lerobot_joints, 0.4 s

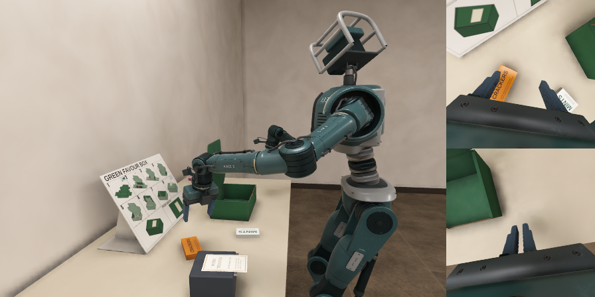R joints 18 35 -29 130 33 -110 45, 382 -199 920, 28 0 -96, 1 -100 0, 10. L joints 58 53 -65 76 82 -66 -29, 561 329 885, 24 -25 -94, -72 -70 0, 82. Torso joints 445. Base. Camera 236 1190 1266, 25 -95 -16, -97 -25 -4
{"right_j1.pos": 18.1, "right_j2.pos": 34.6, "right_j3.pos": -29.0, "right_j4.pos": 130.1, "right_j5.pos": 33.2, "right_j6.pos": -109.9, "right_j7.pos": 45.3, "right_grip.pos": 9, "left_j1.pos": 57.6, "left_j2.pos": 52.5, "left_j3.pos": -65.0, "left_j4.pos": 75.6, "left_j5.pos": 81.7, "left_j6.pos": -66.0, "left_j7.pos": -28.7, "left_grip.pos": 74, "t1.pos": 445.3, "forward.pos": 0.0, "left.pos": 0.0, "turn_left.pos": 0.0}

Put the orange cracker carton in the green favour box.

{"right_j1.pos": 18.0, "right_j2.pos": 34.6, "right_j3.pos": -29.0, "right_j4.pos": 130.2, "right_j5.pos": 33.1, "right_j6.pos": -109.8, "right_j7.pos": 45.3, "right_grip.pos": 9, "left_j1.pos": 59.3, "left_j2.pos": 49.4, "left_j3.pos": -62.6, "left_j4.pos": 57.5, "left_j5.pos": 88.9, "left_j6.pos": -70.9, "left_j7.pos": -58.2, "left_grip.pos": 81, "t1.pos": 445.3, "forward.pos": -0.1, "left.pos": -0.2, "turn_left.pos": 0.0}
